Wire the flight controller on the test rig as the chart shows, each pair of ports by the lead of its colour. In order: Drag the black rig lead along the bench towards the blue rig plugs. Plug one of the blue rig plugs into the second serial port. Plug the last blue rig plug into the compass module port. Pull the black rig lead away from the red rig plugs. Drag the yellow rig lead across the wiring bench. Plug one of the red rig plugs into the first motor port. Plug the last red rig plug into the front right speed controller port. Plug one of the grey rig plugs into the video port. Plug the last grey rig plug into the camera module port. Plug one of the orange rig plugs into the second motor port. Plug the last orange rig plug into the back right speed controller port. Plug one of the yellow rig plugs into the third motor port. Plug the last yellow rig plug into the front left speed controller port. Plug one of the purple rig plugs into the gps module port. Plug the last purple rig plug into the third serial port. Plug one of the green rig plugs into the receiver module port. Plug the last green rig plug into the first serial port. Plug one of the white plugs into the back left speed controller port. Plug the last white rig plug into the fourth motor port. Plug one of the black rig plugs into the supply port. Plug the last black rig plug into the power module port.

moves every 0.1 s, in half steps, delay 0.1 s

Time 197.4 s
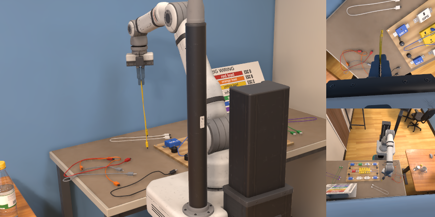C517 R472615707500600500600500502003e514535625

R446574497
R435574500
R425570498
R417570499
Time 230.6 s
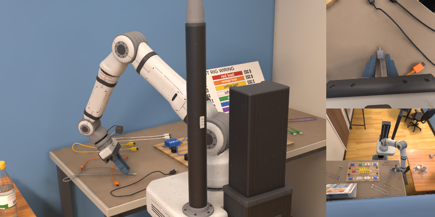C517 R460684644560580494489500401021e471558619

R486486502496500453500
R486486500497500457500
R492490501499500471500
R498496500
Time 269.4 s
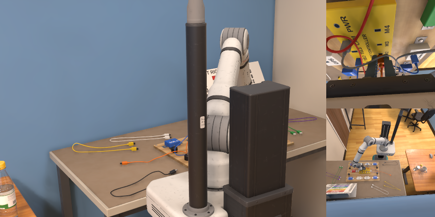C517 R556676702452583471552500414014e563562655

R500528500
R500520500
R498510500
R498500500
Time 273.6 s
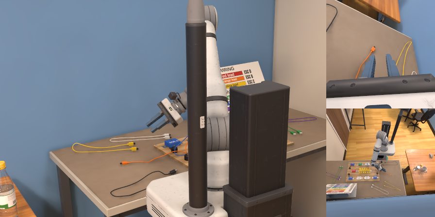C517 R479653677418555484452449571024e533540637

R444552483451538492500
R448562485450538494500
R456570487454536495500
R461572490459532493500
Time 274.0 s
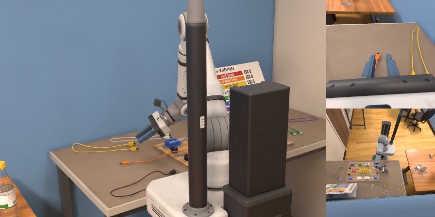C517 R468664674417554487473481594024e525545643

R469568493470522495500
R474556496484512497500
R486532498494506499500
R496510499
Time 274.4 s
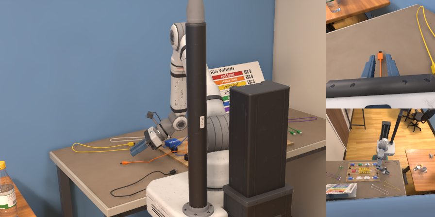C517 R462678673417555489486500599024e518555651

hold
hold
R486512498
R475522494
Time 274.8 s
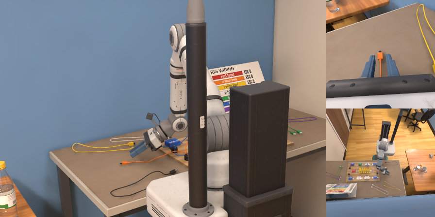C517 R461678673417555489487500599024e517556652

R471530493
R474530496
R484526497500500502500
R490518498
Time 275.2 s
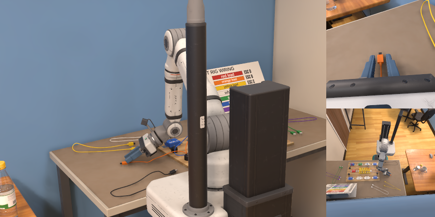C517 R456684671417555489487500599024e512561654

hold
hold
R500500500
hold
R500500500500500500476
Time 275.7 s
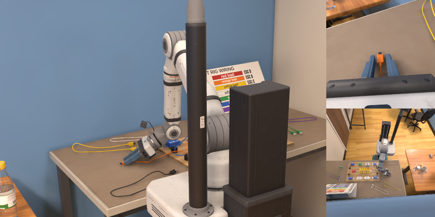C517 R455686671417554489487500599024e511563656

hold
hold
hold
hold
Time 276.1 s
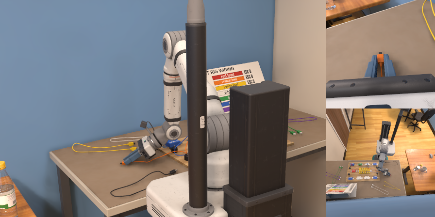C517 R455686671417554489487500599014e511563656

hold
R504470503
R509436506500496500500
R521410509501492496500
R532404517499488494500
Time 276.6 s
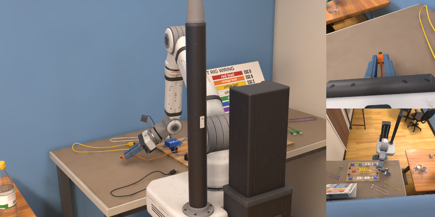C517 R456678672417554488485500599014e513558652

R547406532500484490500
R564412545500482488500
R578426555500480486500
R587442563501480484500
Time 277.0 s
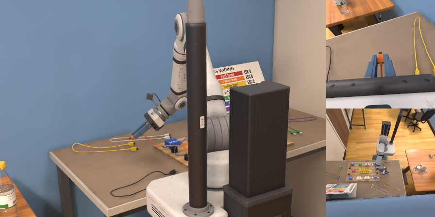C517 R467658680423560479475501597014e522546642

R594460568503480480500
R598470571506480477500
R600480571506482473500
R602488573509482471500
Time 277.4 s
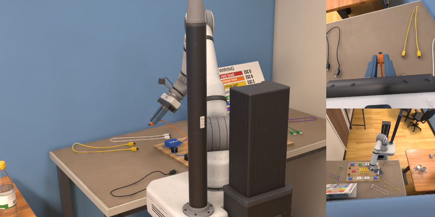C517 R487650694436571471462504592014e530544642

R602494573511484469500
R602496573513484468500
R600498573516486464500
R599502575516488462500
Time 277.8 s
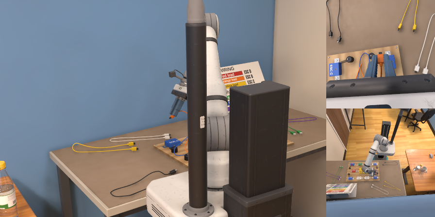C517 R508648709457585470452506588014e535547646

R599502575518490462500
R602502573520492463500
R602502573525492461500
R599504575525494461500
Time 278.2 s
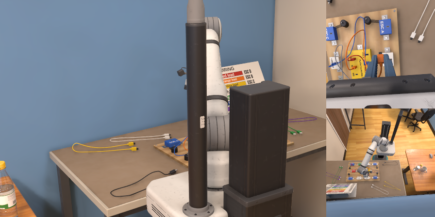C517 R529648724483596480449508586014e538551650

R599506575526494462500
R599506575526496462500
R600508573526496464500
R599512575526496466500
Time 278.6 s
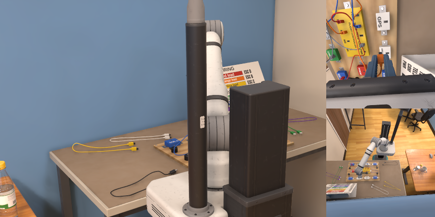C517 R550649739510600498449507586014e540554653

R599520575526498468500
R596526572526498468500
R592538570525498470500
R583552564523498473500
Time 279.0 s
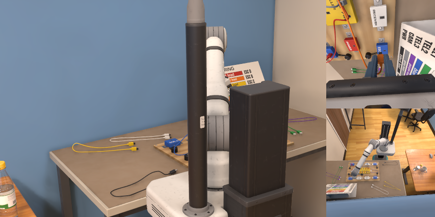C517 R571652754532594515449504586014e544561658

R563568549520498479500
R539576533515496482500
R519574517510496489500
R507564507507498495500
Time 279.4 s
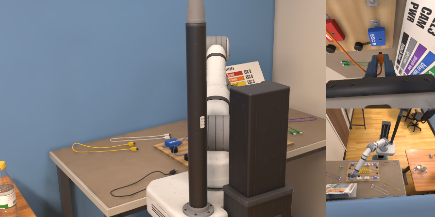C517 R583665763545585526448501586014e547570664

R502540502
R498516500
hold
hold
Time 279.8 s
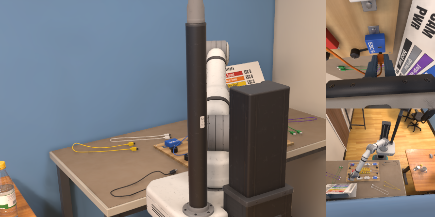C517 R584672763546584529448499586014e548575667

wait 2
R498508498
R497514495
R496518497
R498514500
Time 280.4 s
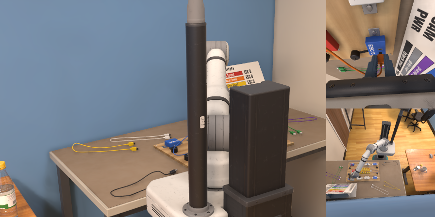C517 R583674763546584528448499585014e547575667

R500510500
R500508498
R500510498
R500510500
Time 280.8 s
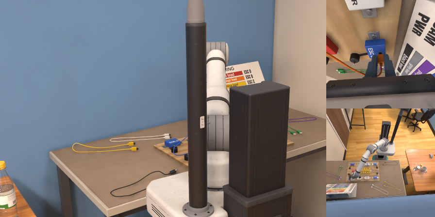C517 R583676763546584529448499585014e547576667

hold
hold
R500514500
R500518500
R500526500
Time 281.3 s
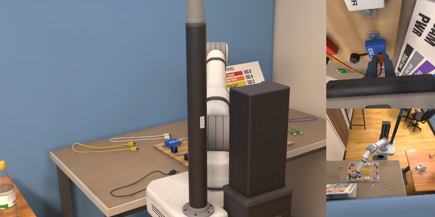C517 R583676763546584529448499585014e547576667

R500532500
R500528500497498504500
R500520500497498504500
R500510500
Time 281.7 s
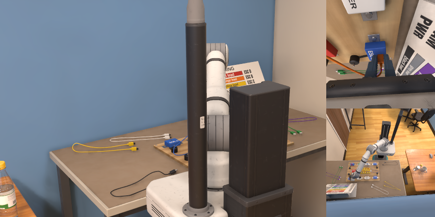C517 R583678763546584529448499585014e547577668

R500502500
R500500500
hold
hold
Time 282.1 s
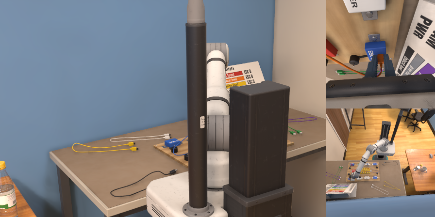C517 R583678763545584529448499585014e547577668

R500500500500500500510
hold
hold
hold
hold
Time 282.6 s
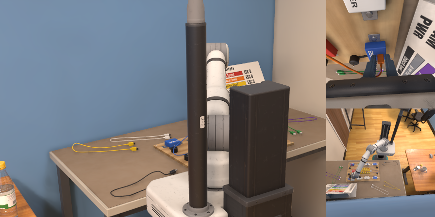C517 R583678763545584529448499585023e547577668

hold
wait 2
R491468492498498500500
R482436487494494497500
R465408480487486492500
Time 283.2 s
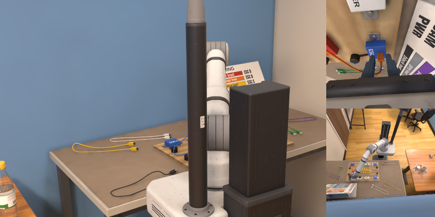C517 R582674762545585528447500585024e547576667

R450406474478476488500
R426414468472466485500
R409430459466462484500
R394452454462458482500
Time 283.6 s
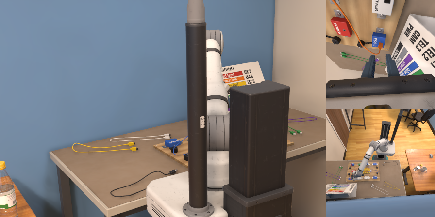C517 R570656757548585524432518571024e541564660

R388470453460456481500
R388482453458456481500
R392488454458456481500
R394494456458456481500
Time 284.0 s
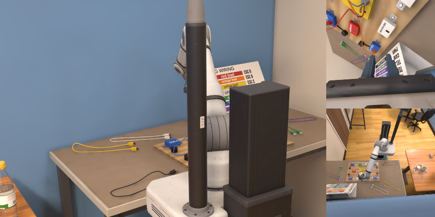C517 R547649747553584516419544538024e529557655

R396496457458456483500
R398498457456456483500
R400500457456456483500
R400500457456456485500
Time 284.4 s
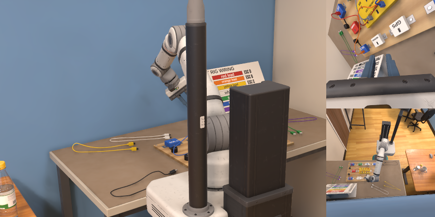C517 R526649738559580509420560495024e516558653

R400500457456458485500
R400500457456458485500
R399502459454458482500
R398504457454458484500
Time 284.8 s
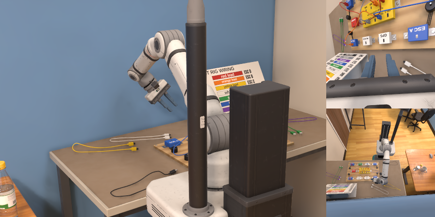C517 R504649729566575504435560453024e504562651

R396504457454460484500
R392508454454460484500
R390514454452462484500
R388524453452464484500
